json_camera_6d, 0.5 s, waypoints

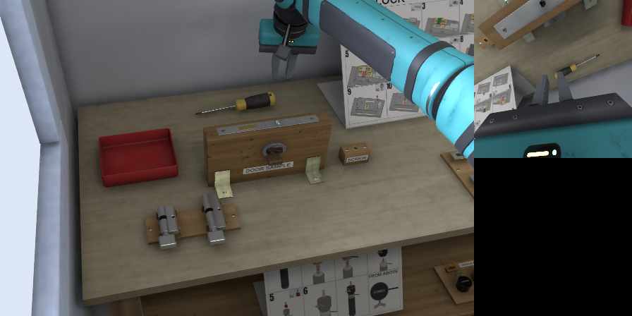R 94 -181 1098, -6 56 82, -100 -3 -5, 18. Base. Camera 800, 2 -73 -68
{"arm": {"position": [0.094, -0.181, 1.098], "rotation": [0.005, 0.826, -0.564, -0.998, -0.028, -0.049], "gripper": 0.018}, "base": [0.000, 0.000, 0.000]}

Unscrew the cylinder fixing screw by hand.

{"arm": {"position": [0.087, -0.138, 1.058], "rotation": [-0.883, 0.379, -0.276, -0.465, -0.633, 0.620], "gripper": 0.018}, "base": [0.000, 0.000, 0.000]}
